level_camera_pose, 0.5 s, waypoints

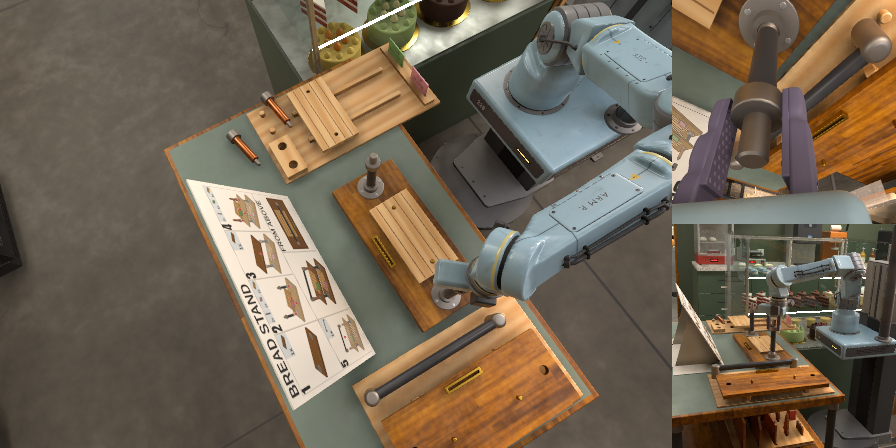R 211 697 108, 0 100 -1, 98 0 -18, 31. Base. Camera 853, -5 95 32, 100 5 0
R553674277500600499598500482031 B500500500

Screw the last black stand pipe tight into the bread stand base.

R553674277500600500600500491041
